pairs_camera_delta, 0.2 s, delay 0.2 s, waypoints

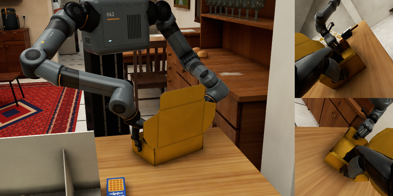R -19 186 1224, -4 97 25, 83 -11 55, 3, tips 17 37 123, 24 57 124, 6 57 124, -14 43 56. L 163 140 1341, -21 97 12, 81 10 57, 13, tips 17 -32 123, 25 -61 124, 6 -61 123, -14 -44 59. Base. Camera 589, -3 -95 -30

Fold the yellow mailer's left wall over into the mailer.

R: position x=+0 y=+6 z=+2 rotation rx=+0.3 ry=-0.3 rz=+0.5 grip=-3 thumb thumb_x=+8 thumb_y=+36 thumb_z=-20 index index_x=-1 index_y=-14 index_z=-5 middle middle_x=+0 middle_y=-8 middle_z=-3 ring ring_x=+0 ring_y=+0 ring_z=+0 | L: position x=-1 y=+14 z=+5 rotation rx=+9.1 ry=+2.6 rz=-11.3 grip=-12 thumb thumb_x=+3 thumb_y=-25 thumb_z=-10 index index_x=-1 index_y=+11 index_z=-4 middle middle_x=+0 middle_y=+10 middle_z=-4 ring ring_x=+0 ring_y=+1 ring_z=-1 | base forward=+0 left=+0 turn_left=+0.0
